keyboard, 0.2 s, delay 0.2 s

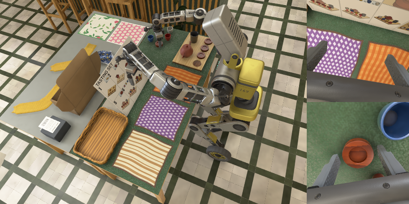R -70 1159 1241, 0 100 0, -25 0 97, 71. L -187 966 774, 0 100 0, 41 0 91, 110. Base. Camera 1186, -8 85 52, 100 10 0

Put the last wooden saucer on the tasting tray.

-
